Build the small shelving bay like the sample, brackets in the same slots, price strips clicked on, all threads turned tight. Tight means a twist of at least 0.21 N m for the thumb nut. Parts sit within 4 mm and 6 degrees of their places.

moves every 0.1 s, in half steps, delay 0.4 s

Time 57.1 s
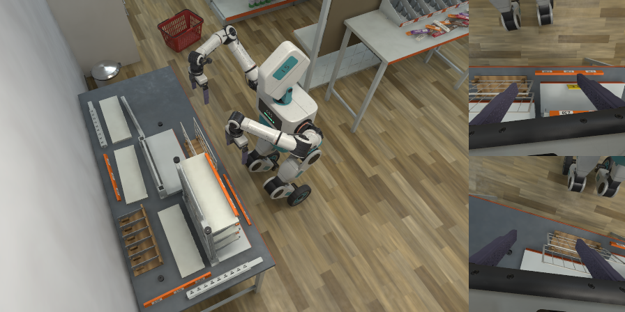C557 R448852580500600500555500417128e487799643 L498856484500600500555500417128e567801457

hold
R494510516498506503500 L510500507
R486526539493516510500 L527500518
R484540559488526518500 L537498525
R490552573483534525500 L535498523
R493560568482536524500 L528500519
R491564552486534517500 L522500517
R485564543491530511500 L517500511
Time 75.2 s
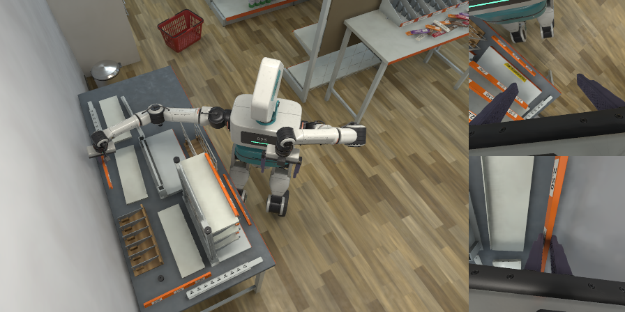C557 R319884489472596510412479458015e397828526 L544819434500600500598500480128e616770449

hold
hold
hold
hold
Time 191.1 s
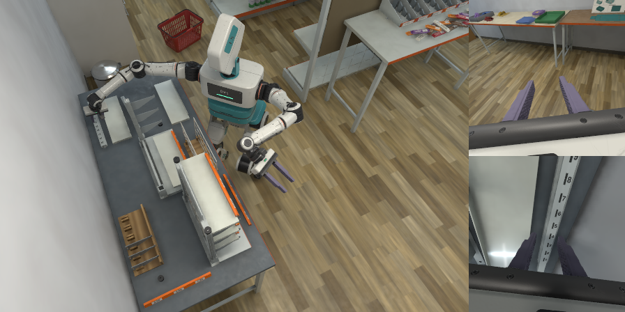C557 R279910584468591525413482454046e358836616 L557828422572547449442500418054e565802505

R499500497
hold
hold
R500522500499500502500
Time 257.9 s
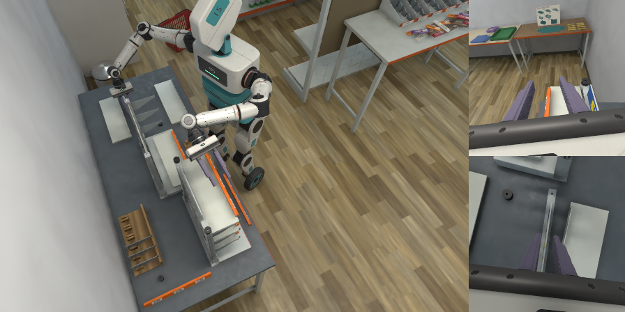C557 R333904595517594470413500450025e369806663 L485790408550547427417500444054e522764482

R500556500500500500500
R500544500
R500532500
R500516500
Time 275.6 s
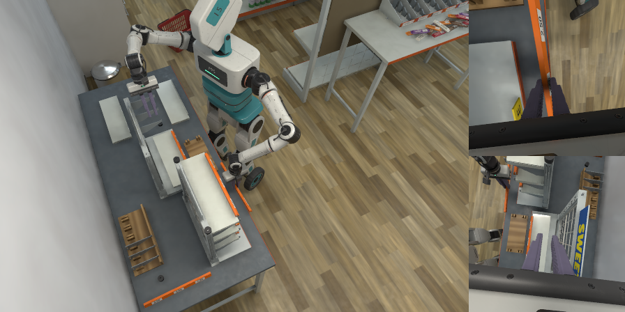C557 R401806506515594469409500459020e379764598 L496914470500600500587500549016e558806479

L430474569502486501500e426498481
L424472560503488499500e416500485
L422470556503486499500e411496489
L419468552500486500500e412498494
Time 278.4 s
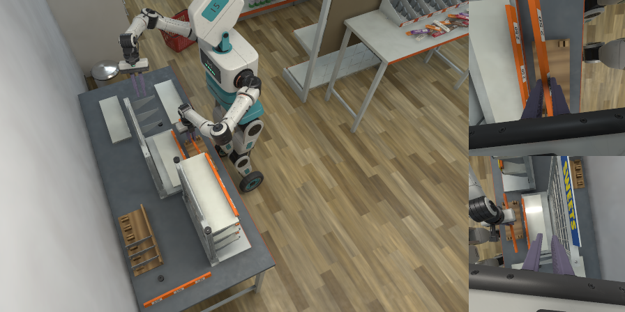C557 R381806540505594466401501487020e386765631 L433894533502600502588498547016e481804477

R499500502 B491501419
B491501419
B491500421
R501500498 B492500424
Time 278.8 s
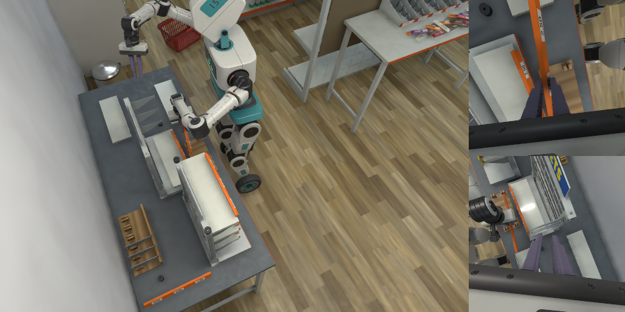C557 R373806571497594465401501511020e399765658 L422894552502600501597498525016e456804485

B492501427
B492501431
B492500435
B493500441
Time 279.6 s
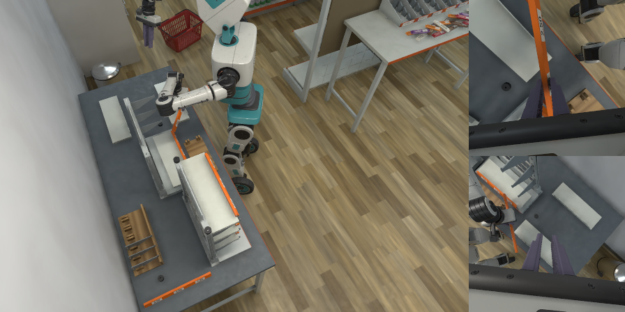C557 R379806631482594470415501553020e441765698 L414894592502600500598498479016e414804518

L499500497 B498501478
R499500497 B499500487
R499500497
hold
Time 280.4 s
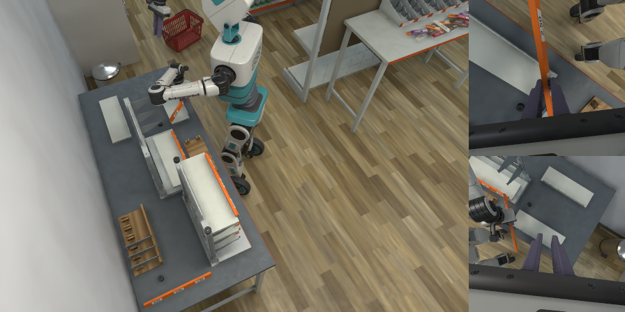C557 R387806651478594474425501567020e462765708 L416894607502600500593498464016e402804536

L503512528496490492500
L502520554492478487500
L499520574485464483500
L494516585485456480500
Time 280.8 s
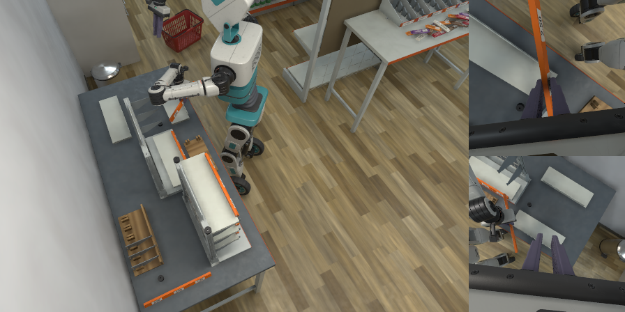C557 R387806650478594474425501567020e462765707 L416894607502600500593498464016e402804536

L483516590486452486500
L470522588491452496500
L464532579496452509500
L463544569504454519500
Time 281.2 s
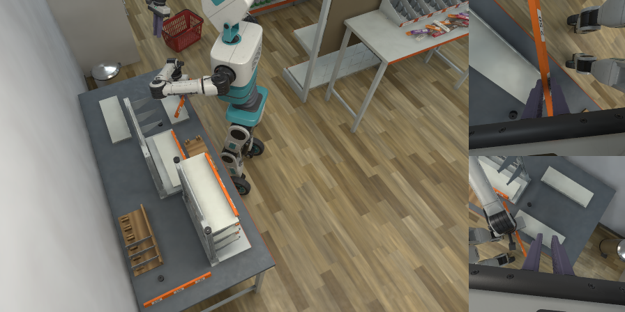C557 R387806650478594474425501567020e462765707 L416897619515599492598484485016e401808550

L474556550508460524500
L482560531510468524500
L486552514509478518500
L487536501505488511500
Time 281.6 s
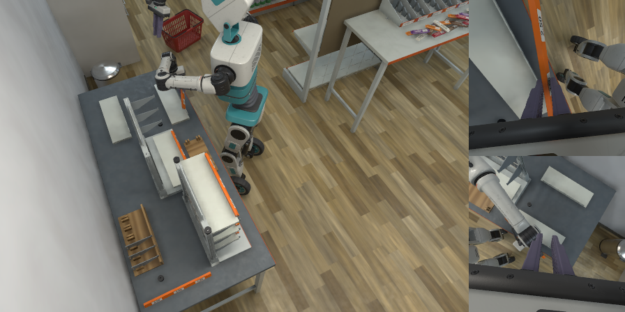C557 R387806650478594474425501567020e462765707 L410903638519598492596483521016e404814570

L492520497
hold
hold
hold
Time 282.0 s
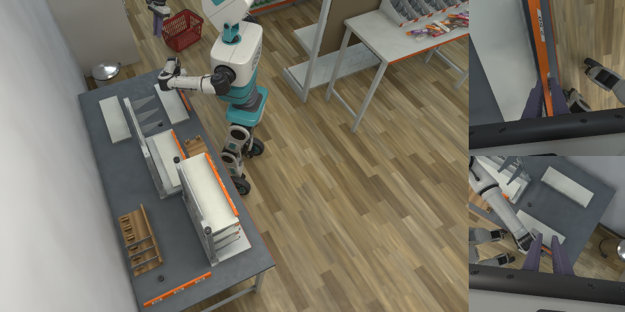C557 R387806650478594474425501567020e462765707 L406915644505600501591495541016e406819574

L498500499
L495502497502498501500
L491502496
L490502493
L490504493499500502500
L492506497
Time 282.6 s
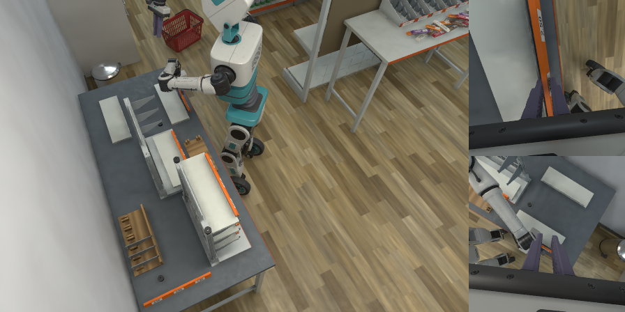C557 R387806650478594474425501567020e462765707 L405917643504600501591496542016e407820573

L494508498
L498510499
L500512500502500501500
L500512500
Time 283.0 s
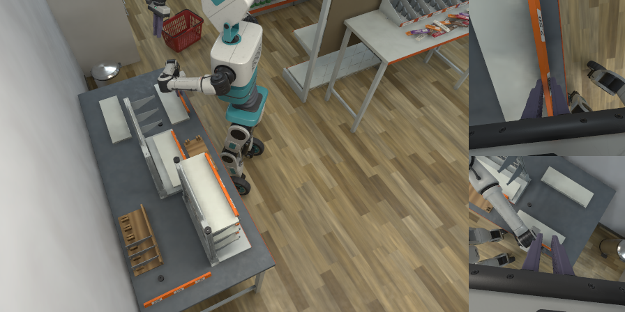C557 R387806650478594474425501567020e462765707 L403917642503600502590496543016e406820572

L500512500
L500510500
L500510500
L500512500
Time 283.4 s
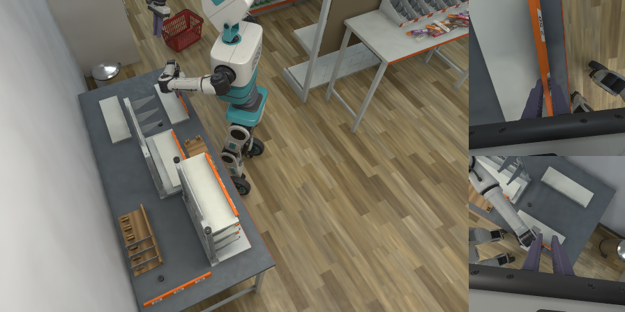C557 R387806650478594474425501567020e462765707 L403920642503600502591497542016e407822572

L500512500
L500514500
L500520500
L500524500
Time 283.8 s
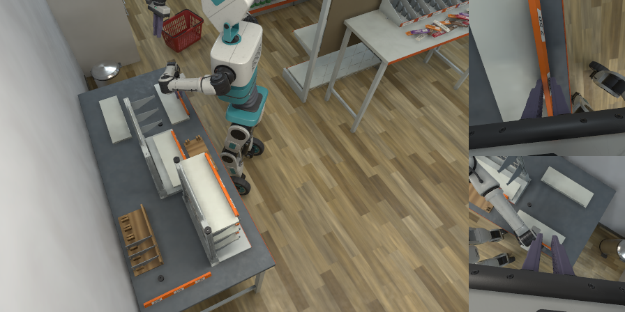C557 R387806650478594474425501567020e462765707 L403922642503600502590497542016e407823573

hold
L501524498
hold
hold
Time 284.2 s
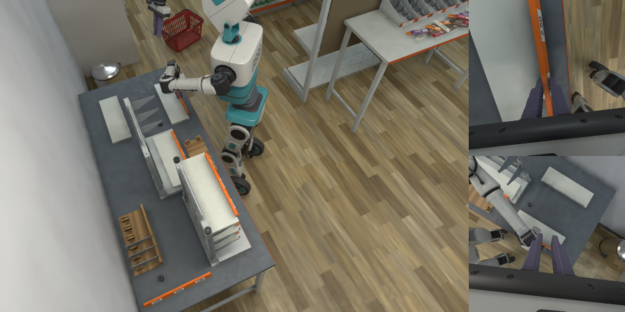C557 R387806650477594474425501566020e462765707 L403922642503600502591496542015e408824573

L500516500
L500510500
hold
hold
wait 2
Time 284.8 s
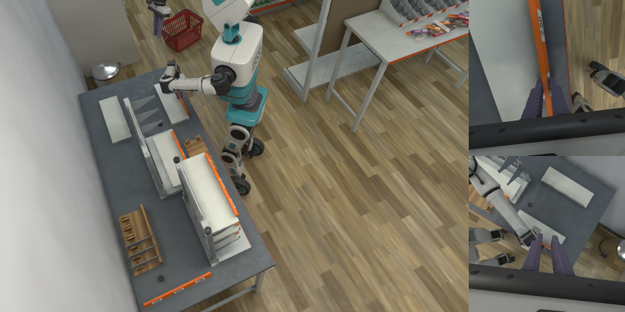C557 R387806650477594474425501567020e462765707 L403923642503600502591497542015e408824573

L500500500500500500500
hold
hold
hold
L500500500500500500514
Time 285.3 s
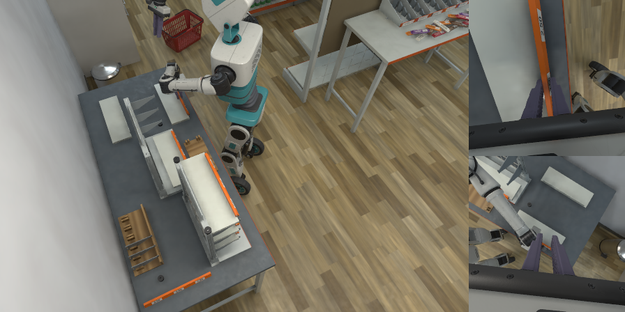C557 R387806650478594474425501567020e462765707 L403923642503600502591496542016e407824573

hold
hold
hold
hold
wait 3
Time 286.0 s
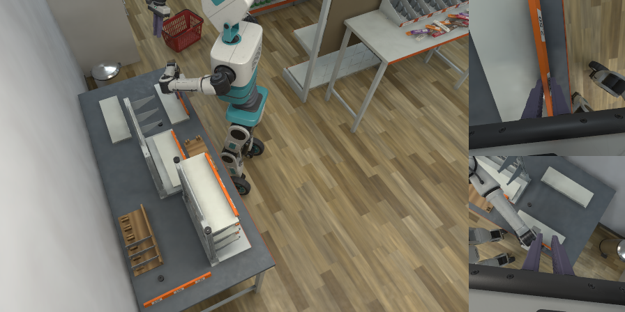C557 R387806650478594474425501567020e462765707 L403923642503600502591496542016e407824573

L500472500
L499440497
L496420485
L493416467498500499500
L494414448
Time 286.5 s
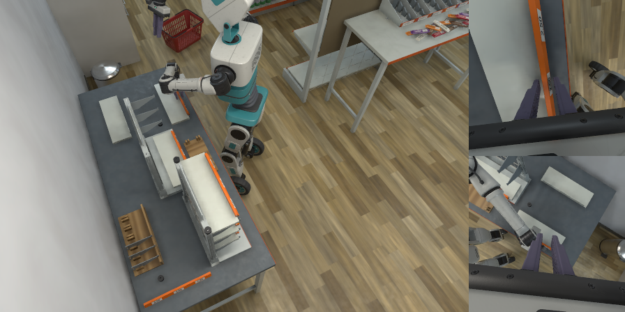C557 R387806650478594474425501567020e462765707 L403923642503600502591496542030e407824573

L496416435497502501500
L496420427
L494422426498500499500
L491426431499498497500
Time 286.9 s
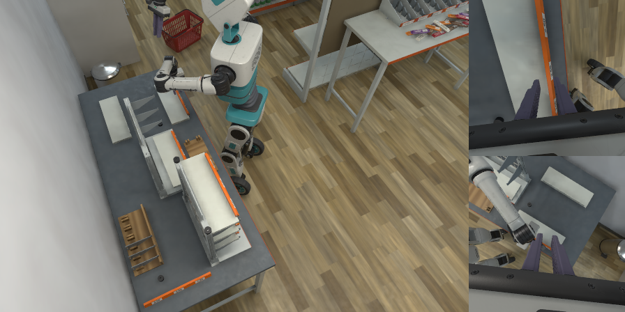C557 R387806650478594474425501567020e462765707 L402907638503600502591496542030e403814566

L491434441
L493448457501500498500
L494464469
L497482483
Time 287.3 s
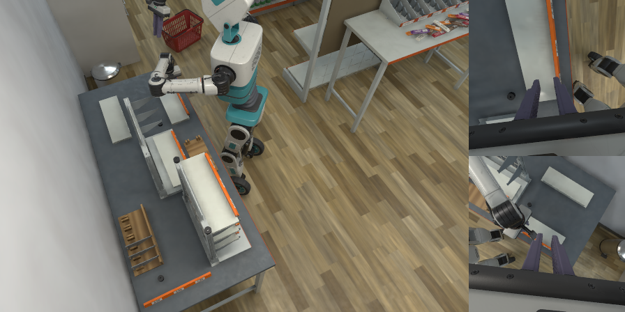C557 R387806650478594474425501567020e462765707 L400886621502600502591497542030e401803549

L499496494
hold
hold
B499500499
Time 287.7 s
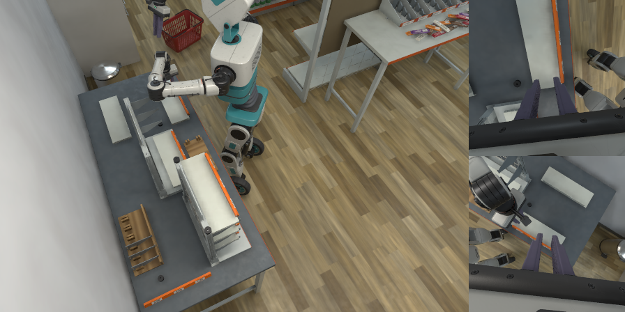C557 R387806650478594474425501567020e462765707 L399876612503600503591496542030e402797537

B493500490
B482500473
L503498502 B470501455
R508496503 B462502444
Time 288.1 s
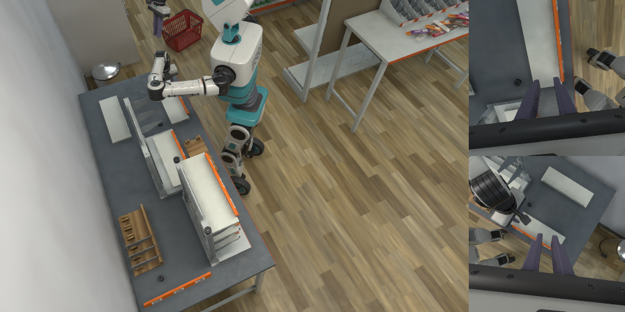C557 R387806650478594474425501567020e462765707 L399876612503600502591496542030e402797537

L503498502 B459502440
B462502444
B469502454
B480501470
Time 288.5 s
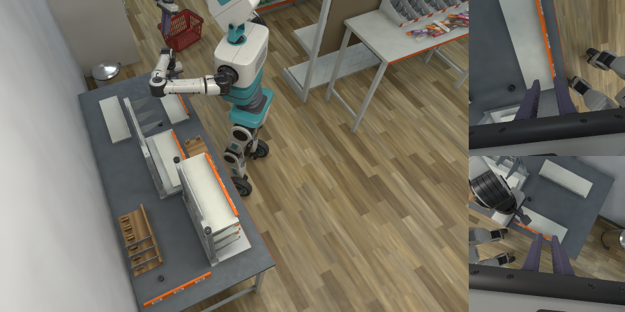C557 R400806659475594476432501574020e476765708 L409876620504600502594496533030e404797543

L497502498
R493502500 B499500498
R493504500 B497500498
B491500495
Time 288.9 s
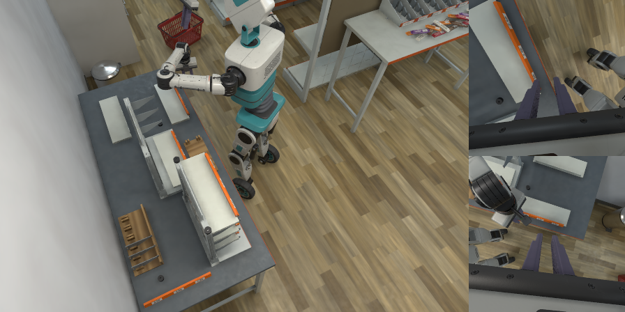C557 R425805669471594480445501583020e510765706 L427876630503600501598496518030e411797555

B487500492
L501498498 B483500489
B480500486
B476500484
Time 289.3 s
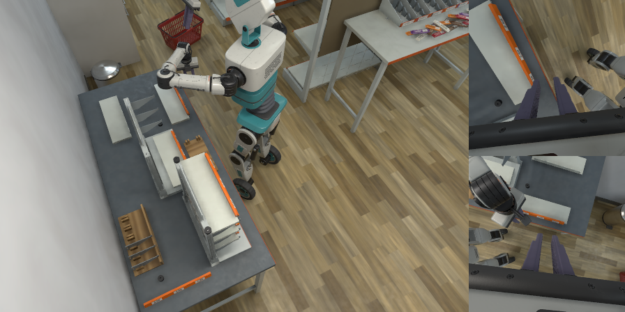C557 R427806670472594481446501584020e515765705 L429876630504600501599496516030e412797556

R503498499 B473501483
B470501481
L500500500 B467501478
B464501476
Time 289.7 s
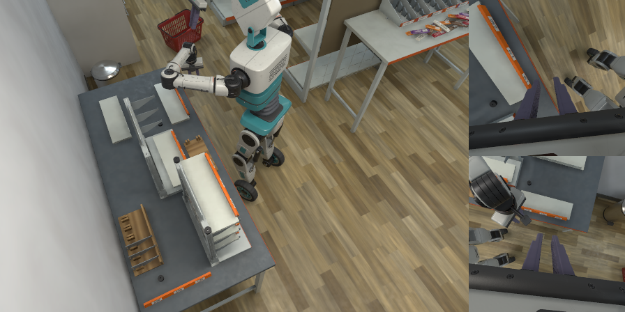C557 R436806669471594482449501586020e524765701 L437876629504600501599496513030e416797556

B461501474
B457501472
B454501470
R503500499 B452501468
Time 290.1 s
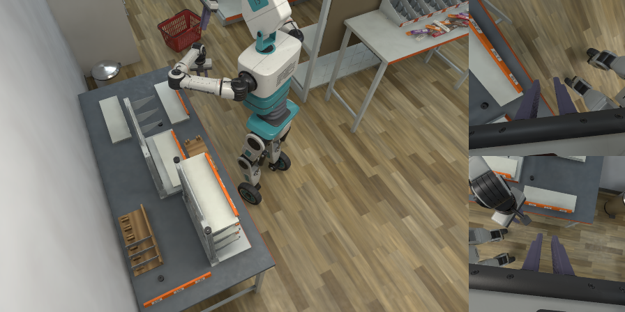C557 R453806667470594484454501589020e541765694 L450876627504600501600496507030e425797556

B450501466
B447502465
B444502463
B441502461
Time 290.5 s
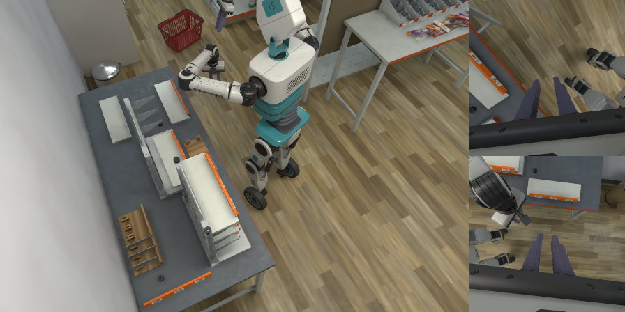C557 R475806662468594486463501593020e565765682 L469876623504600500600496498030e437797554

B439502460
L502500501 B438503459
B436503458
B434503456
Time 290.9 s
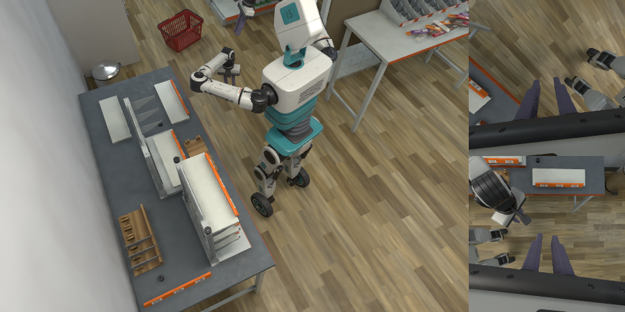C557 R503806654467594490473501596020e593765664 L492876615504600500599496487030e453797551

B432502455
R502498501 B430502454
B429503454
B428504453
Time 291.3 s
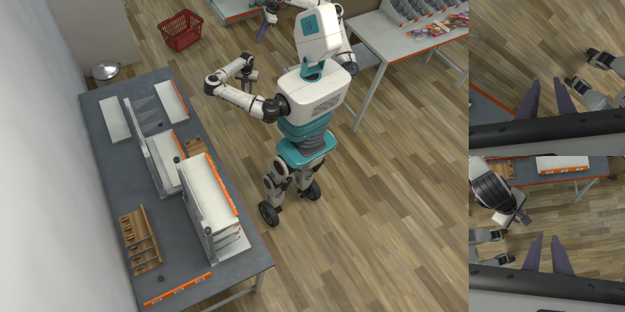C557 R533806640466594494486501599020e624765639 L518876604504600499596496474030e470797545

B428504452
B427503451
B426503451
B425503451
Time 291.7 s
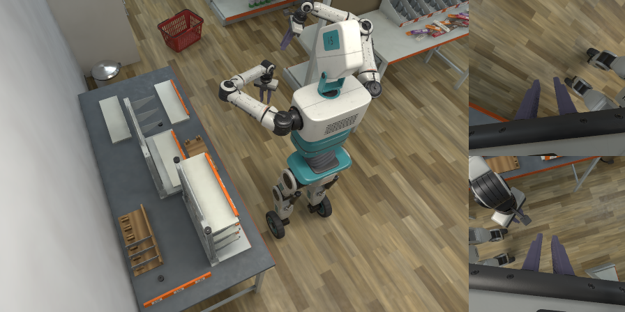C557 R565806621465594499500501600020e654765607 L544876587504600499592496461030e488797535

B425504450
B425504450
B425503450
B425503451
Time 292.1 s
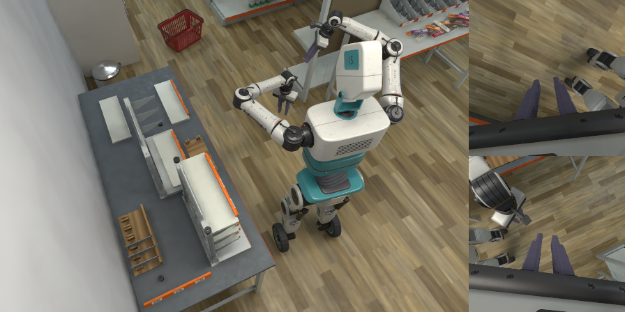C557 R594806596466594504515501599020e680765569 L569876565503600498585496447030e506797523

B426503451
R498500499 B426503451
B427503452
B428504452
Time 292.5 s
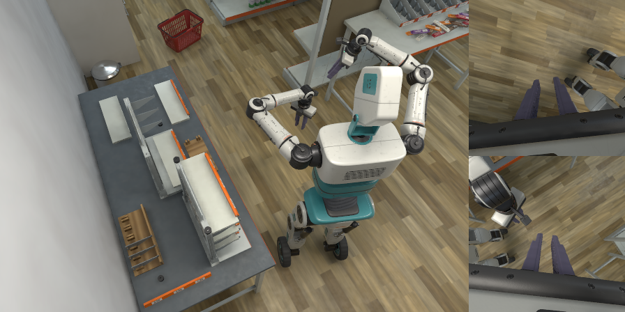C557 R620806566467594510530501595020e701765526 L591876539503600498576496435030e521797507

B429504453
B430503454
B431502455
B433502455
